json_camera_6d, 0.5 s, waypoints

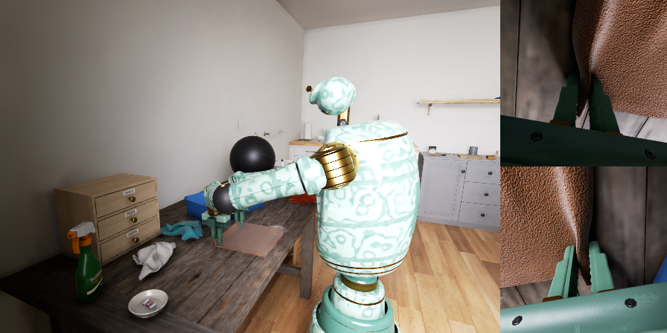R -50 271 1329, 3 98 19, -92 -5 39, 14. L -135 308 1142, 4 98 20, 92 4 -40, 14. Base. Camera 539, 0 -98 -19
{"right": {"position": [-0.050, 0.271, 1.329], "rotation": [-0.393, 0.186, -0.901, -0.919, -0.049, 0.391], "gripper": 0.014}, "left": {"position": [-0.135, 0.308, 1.142], "rotation": [0.396, -0.194, 0.898, 0.918, 0.044, -0.395], "gripper": 0.014}, "base": [0.000, 0.000, 0.000]}

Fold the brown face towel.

{"right": {"position": [-0.050, 0.274, 1.330], "rotation": [-0.391, 0.188, -0.901, -0.920, -0.051, 0.389], "gripper": 0.008}, "left": {"position": [-0.136, 0.310, 1.142], "rotation": [0.397, -0.187, 0.899, 0.917, 0.048, -0.395], "gripper": 0.009}, "base": [0.000, 0.000, 0.000]}
